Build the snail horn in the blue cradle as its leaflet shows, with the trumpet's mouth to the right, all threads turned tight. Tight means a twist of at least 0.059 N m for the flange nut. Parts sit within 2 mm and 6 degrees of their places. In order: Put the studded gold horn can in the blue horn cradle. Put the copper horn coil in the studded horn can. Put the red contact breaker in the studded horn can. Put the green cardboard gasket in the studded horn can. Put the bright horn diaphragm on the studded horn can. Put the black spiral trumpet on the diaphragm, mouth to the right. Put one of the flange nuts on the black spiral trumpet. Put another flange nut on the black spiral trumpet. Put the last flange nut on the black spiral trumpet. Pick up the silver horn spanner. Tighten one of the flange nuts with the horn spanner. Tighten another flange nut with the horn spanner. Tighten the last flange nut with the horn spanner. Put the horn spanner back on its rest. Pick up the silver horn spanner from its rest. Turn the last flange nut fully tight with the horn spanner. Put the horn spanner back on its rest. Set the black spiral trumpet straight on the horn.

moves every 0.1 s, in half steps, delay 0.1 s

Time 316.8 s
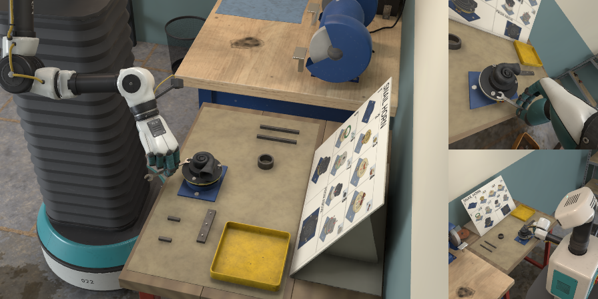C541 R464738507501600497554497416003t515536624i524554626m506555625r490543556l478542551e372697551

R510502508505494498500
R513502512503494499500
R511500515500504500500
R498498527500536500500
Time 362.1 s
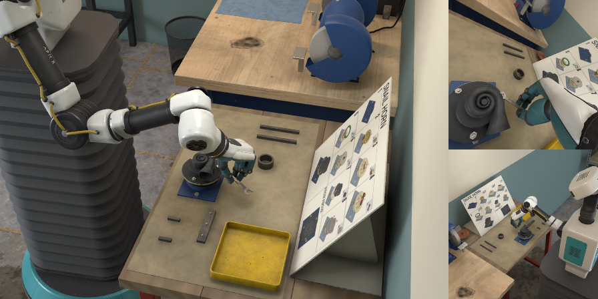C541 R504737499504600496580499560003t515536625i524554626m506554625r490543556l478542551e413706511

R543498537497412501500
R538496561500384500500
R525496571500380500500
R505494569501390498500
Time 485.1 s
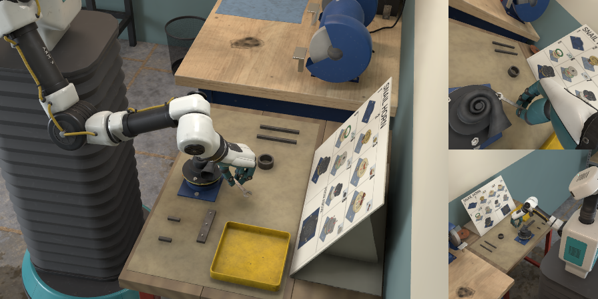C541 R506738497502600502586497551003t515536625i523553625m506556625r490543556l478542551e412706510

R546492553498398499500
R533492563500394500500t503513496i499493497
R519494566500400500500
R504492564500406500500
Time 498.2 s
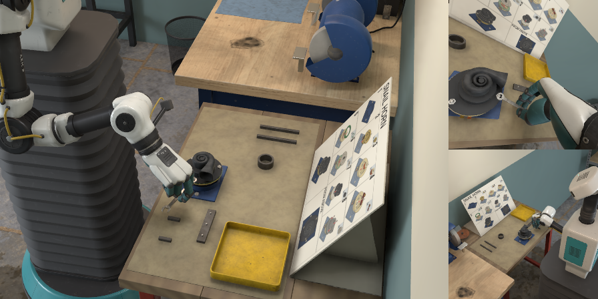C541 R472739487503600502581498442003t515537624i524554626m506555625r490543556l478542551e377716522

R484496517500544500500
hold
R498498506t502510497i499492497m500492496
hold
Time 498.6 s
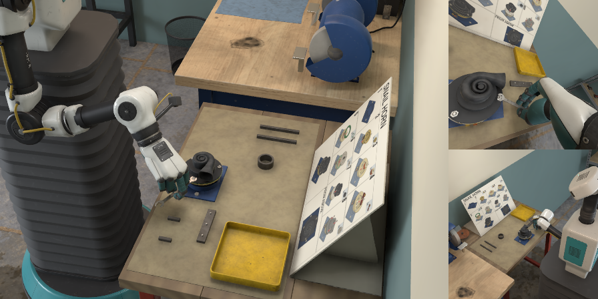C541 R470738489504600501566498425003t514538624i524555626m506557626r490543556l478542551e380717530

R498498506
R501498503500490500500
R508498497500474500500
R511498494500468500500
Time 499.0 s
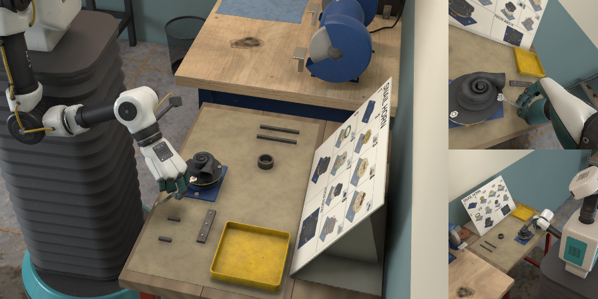C541 R470739489504600501567498426003t514538624i525554626m506557626r490543556l478542551e379717530

R509498495502478501500
R502498494
R497496492
R494496489
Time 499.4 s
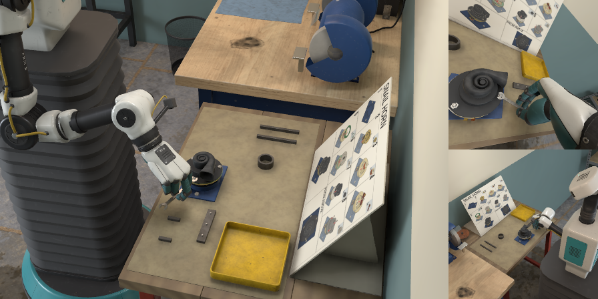C541 R471739487503600502577499436003t515537625i525554626m506555625r490543556l478542551e377716522

R494494487
R493492486
R493492484
R494492489
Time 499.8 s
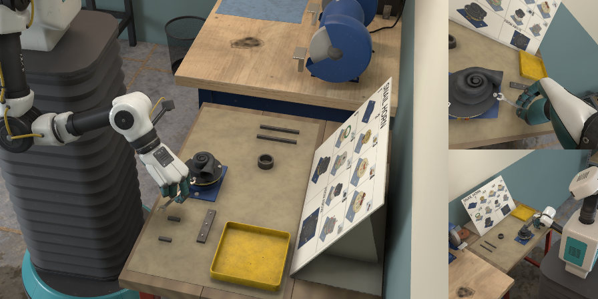C541 R470738485503600502577499436003t515536625i525554626m506555625r490543556l478542551e376715518

hold
hold
hold
R502498501
R501498498
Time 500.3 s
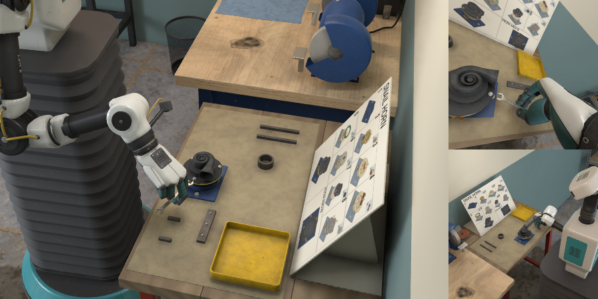C541 R469738483503600502577499436003t515536625i525554626m506555625r490543556l478542551e374714515

R501498496t502512496m500494497 B499502500
R500498494 B499504500
R501496492 B498506500
R503496488 B498507500
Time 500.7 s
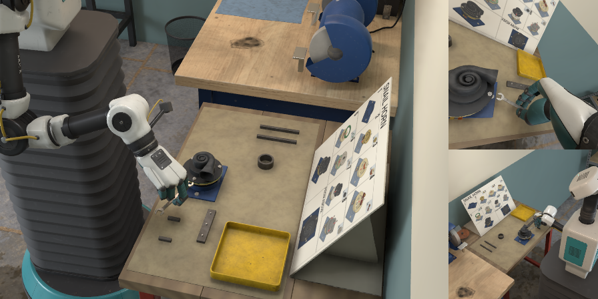C541 R469738483503600502577499436003t515536625i525554626m507555625r490543556l478542551e374714515

R504496484 B497508500
R504496480 B497509500
R503496477 B497511500
R503498475 B497512500
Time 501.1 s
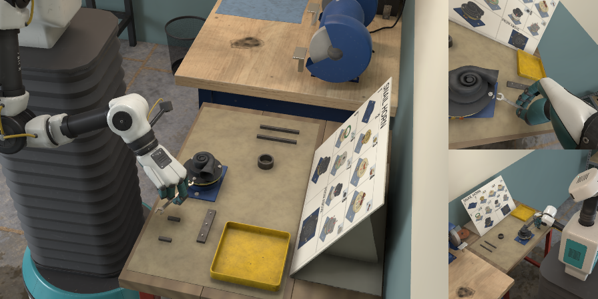C541 R469738483503600502577499436003t515536625i525554626m507555625r490543556l478542551e374712514

R504498474 B496513500
R505498472 B495514501
R504496469498500499500 B495516501
R504496469 B495516500
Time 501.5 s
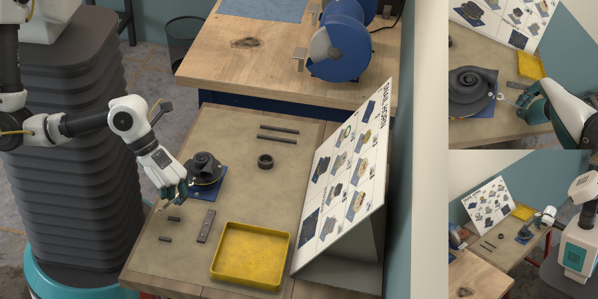C541 R470738483503600502577499436003t515536625i525554626m507555625r490543556l478542551e372709513

R505496467 B495516500
R506496464 B495517500
R504498463t503512497 B495517500
R505496465 B495517500
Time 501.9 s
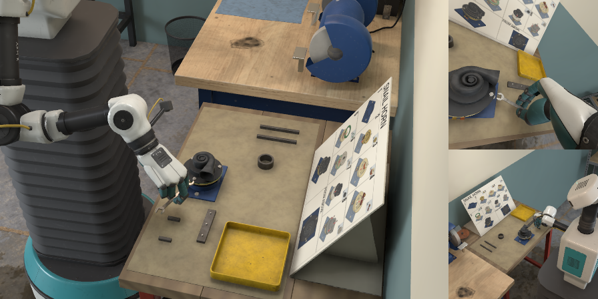C541 R470738484504600502577498436003t515536625i525554626m507555625r490543556l478542551e372706514

R505498465 B495517500
R505496465 B495516500
R505496467 B495516500
R505496465 B495516501
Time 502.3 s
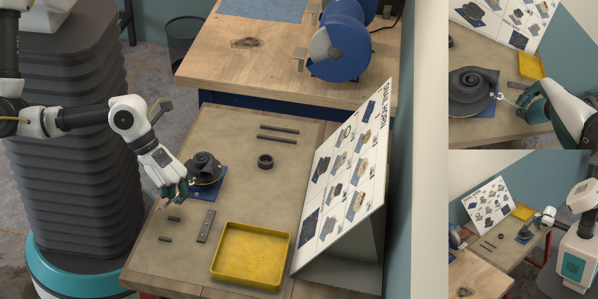C541 R470738484503600502577499436003t516536625i525554626m507555625r490543556l478542551e371703515

R504498469 B496515500
R505496472 B496514500
R503498471 B496513500
R503496475 B496512501
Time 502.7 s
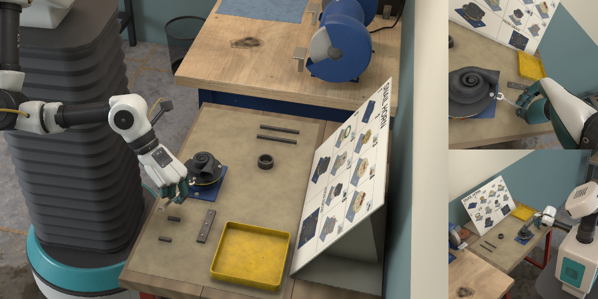C541 R470738484503600502577499436003t516536625i525554626m507555625r490543556l478542551e371700518

R503496477 B497511500
R503496482t502512496m499495498 B497510500
R502496484 B497508500
R502498486 B498507500
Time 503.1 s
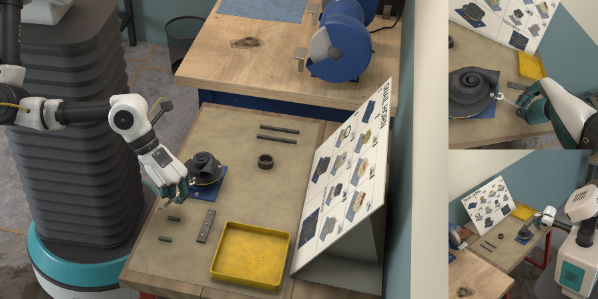C541 R470738484504600502577498436003t516536625i525554626m507555625r490543556l478542551e372698520

R501498487 B499506500
B499504500
R503496499
hold
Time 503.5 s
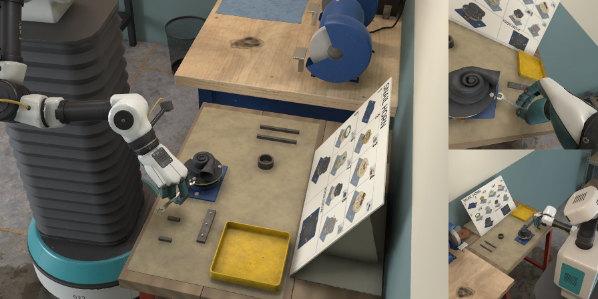C541 R470738484504600502577498436003t516536625i525554626m506555625r490543556l478542551e372697521

hold
hold
hold
hold
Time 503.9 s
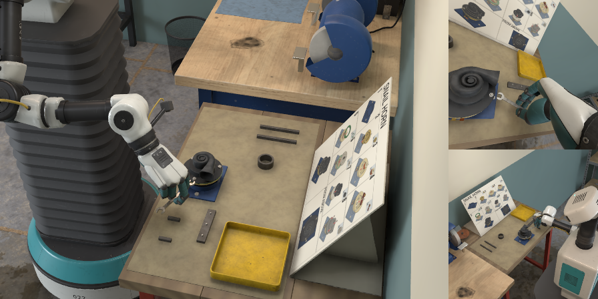C541 R470738484504600502577498436003t516536625i525554626m506555625r490543556l478542551e372697521

R499480502
R499464502
R500450500
R500452504
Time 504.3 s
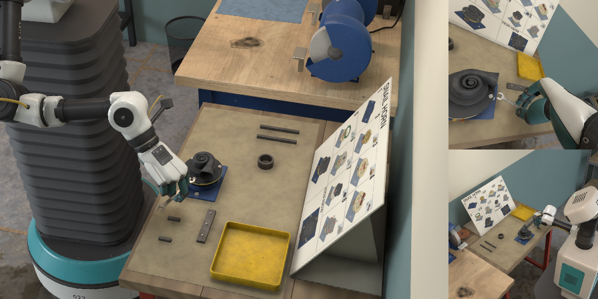C541 R470735484504600502577498436003t516536625i525554626m506555625r490543556l478542551e372695520

R497454514500508500500
R491462529500516500500
R484476552502530501500
R477492573502542501500
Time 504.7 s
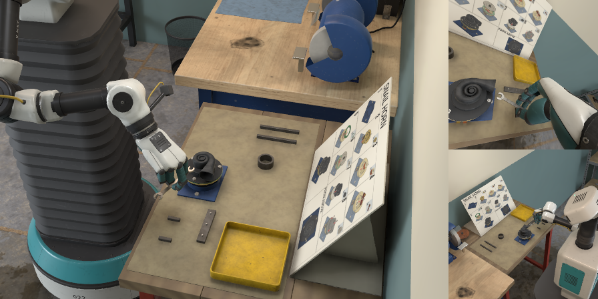C541 R469726487504600501573498431003t516536625i525554626m506555625r490543556l478542551e371694518

R474500586504552501500
R471504588502554501500
R473516582502552501500
R477534573502544501500
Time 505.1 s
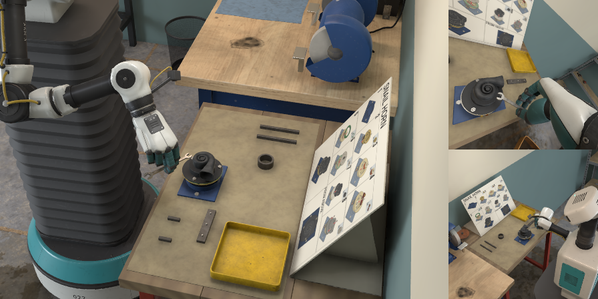C541 R464726500505600502551499414003t516536625i525554626m506555625r490543556l478542551e375705533

R485550552502530501500t501512496i497492497m500495498
R491556529502516501500
R496540511
R499518504
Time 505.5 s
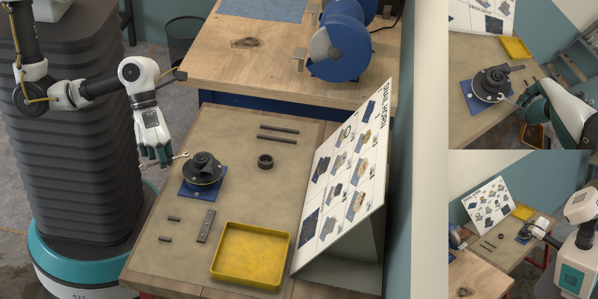C541 R461735510505600502531500405003t515536625i524554626m507555626r490543556l478542551e378714552

hold
R500496504499502502500
R500496504
hold
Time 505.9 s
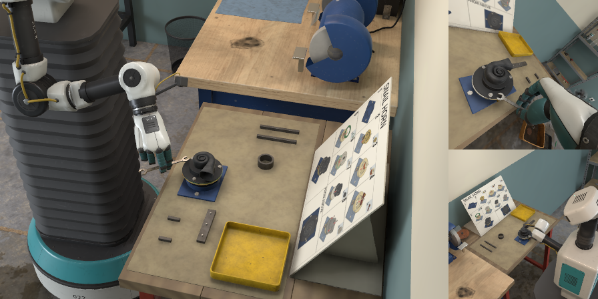C541 R461737510505600502529501404003t515536625i523554626m507555626r490543556l478542551e378714554

hold
R506500502497498501500
R512500503497498503500
R511500504499498504500
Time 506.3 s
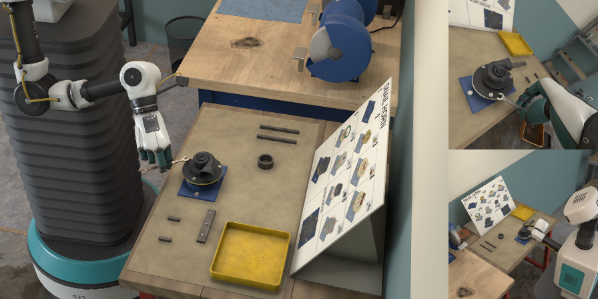C541 R461737510504600501530500405003t515536625i523554626m507555626r490543556l478542551e379715555

hold
R501498503
hold
hold
R505500504498500499500
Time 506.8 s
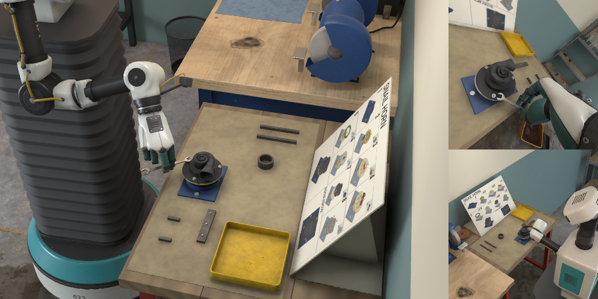C541 R462738511503600501530500405003t515536625i523554626m507555626r490543556l478542551e380715556

R510504508
R513504512
R512500513500504500500
R507498520500526500500
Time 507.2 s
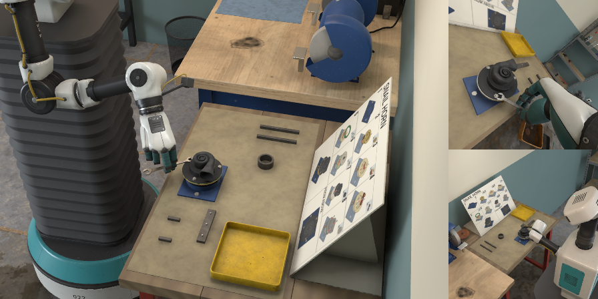C541 R464739511503600500530500405003t515536625i523554626m507555626r490543556l478542551e382715558

R498498527500546500500
R497498525500540500500i499493497
R497496514
hold
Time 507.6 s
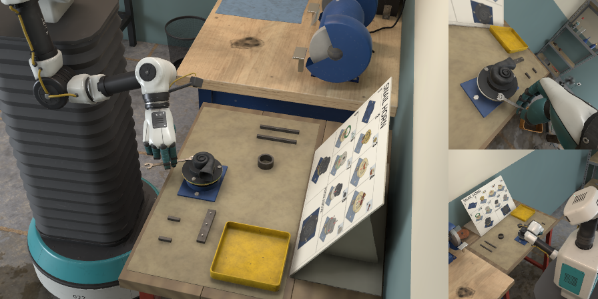C541 R464739515503600500510500400003t515537625i523554626m507556626r490543556l478542551e388716565

hold
R499498504500504500500m499493496
R500498506500508500500
R499498508500512500500
